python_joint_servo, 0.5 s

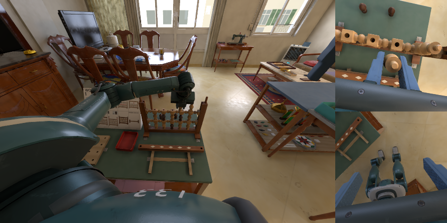R joints 152 27 -121 89 -38 97 -131, 393 -138 590, 0 0 -100, 0 -100 0, 110. L joints 74 41 -74 95 -126 92 -104, 564 236 276, 36 20 -91, 44 -90 -2, 25. Torso joints 486. Base. Head 31 41. Camera 102 43 662, 65 39 -65, 52 -86 0
right.servo_j([2.657, 0.472, -2.112, 1.553, -0.659, 1.689, -2.278])
right.gripper.move(0.110)
left.servo_j([1.292, 0.713, -1.299, 1.660, -2.198, 1.601, -1.807])
left.gripper.move(0.025)
torso.move(0.486)
base.move(0.000, 0.000, 0.000)
head.move(0.541, 0.707)

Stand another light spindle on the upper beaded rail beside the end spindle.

right.servo_j([2.657, 0.473, -2.113, 1.554, -0.658, 1.689, -2.278])
left.servo_j([1.296, 0.674, -1.308, 1.495, -2.187, 1.473, -1.999])
left.gripper.move(0.015)
